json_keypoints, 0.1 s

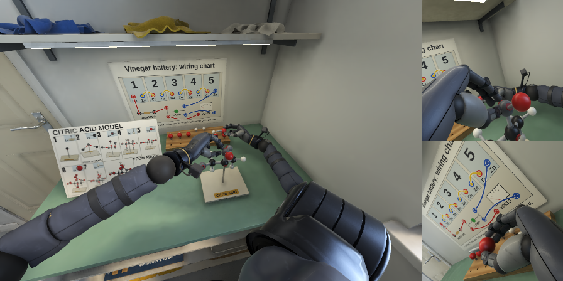R 541 -552 137, 62 78 0, 77 -61 19, 21, tips 15 28 124, 23 65 125, 6 64 125, -10 43 56, -22 42 51. L 380 -335 236, -14 -72 -68, -40 67 -63, 4, tips 15 -37 124, 23 -56 126, 6 -56 125, -10 -40 66, -22 -39 60. Base. Head -42 38. Camera 114 -58 582, 58 -52 -62, -67 -74 0
{"right": {"points": [466.6, -646.0, 137.2, 525.6, -539.6, 133.2, 557.2, -564.7, 141.2], "thumb": [14.9, 28.3, 124.4], "index": [23.4, 65.0, 125.4], "middle": [5.9, 63.8, 125.2], "ring": [-10.4, 43.2, 55.6], "little": [-22.0, 41.6, 50.8]}, "left": {"points": [397.2, -248.4, 317.0, 375.0, -327.2, 228.4, 384.6, -343.2, 243.4], "thumb": [14.9, -37.2, 123.9], "index": [23.2, -56.2, 125.6], "middle": [6.2, -56.2, 125.5], "ring": [-9.7, -40.0, 66.5], "little": [-21.6, -39.0, 59.9]}, "base": [0.0, 0.0, 0.000], "head": [-0.732, 0.669]}

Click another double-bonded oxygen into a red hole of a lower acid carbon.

{"right": {"points": [438.9, -660.1, 127.5, 475.8, -545.1, 127.2, 499.4, -555.7, 132.5], "thumb": [16.9, 36.3, 122.4], "index": [22.8, 60.6, 124.2], "middle": [5.9, 60.6, 124.0], "ring": [-10.2, 42.7, 55.7], "little": [-21.6, 41.6, 50.8]}, "left": {"points": [397.4, -248.5, 317.1, 375.3, -327.4, 228.6, 384.8, -343.1, 243.4], "thumb": [15.2, -37.9, 124.0], "index": [23.2, -55.7, 125.7], "ring": [-9.8, -40.0, 66.8], "little": [-21.4, -39.0, 60.0]}, "head": [-0.730, 0.669]}
